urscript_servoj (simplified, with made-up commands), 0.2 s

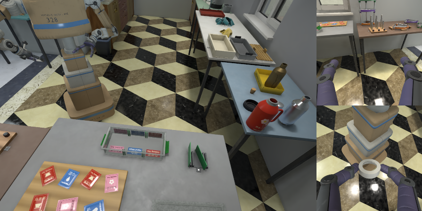R joints 61 61 -66 116 -84 24 93, 219 -251 875, -40 49 -77, 67 73 12, 39, tips 0 -27 146, 0 28 147. L joints -4 27 -27 134 -25 -35 123, 359 53 933, 65 -70 -30, -73 -68 3, 126, tips 0 74 146, 0 -74 146. Torso joints 482. Base. Camera 1623 -59 1552, -59 39 -71, 51 86 6
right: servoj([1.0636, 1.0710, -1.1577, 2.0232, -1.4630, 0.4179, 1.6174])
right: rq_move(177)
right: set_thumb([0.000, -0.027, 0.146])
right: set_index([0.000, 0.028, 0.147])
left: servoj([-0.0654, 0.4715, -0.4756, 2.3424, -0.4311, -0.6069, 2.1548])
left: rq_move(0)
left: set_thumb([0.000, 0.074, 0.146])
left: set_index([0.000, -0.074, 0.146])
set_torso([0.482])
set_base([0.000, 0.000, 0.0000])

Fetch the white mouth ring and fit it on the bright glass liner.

right: servoj([1.2963, 1.0061, -1.2960, 1.8658, -1.4531, 0.7081, 1.6626])
right: rq_move(206)
right: set_thumb([0.000, -0.018, 0.143])
right: set_index([0.000, 0.015, 0.143])
left: servoj([-0.0645, 0.4725, -0.4752, 2.3435, -0.4327, -0.6070, 2.1571])
left: set_thumb([0.000, 0.075, 0.146])
set_base([0.000, 0.000, 0.0003])
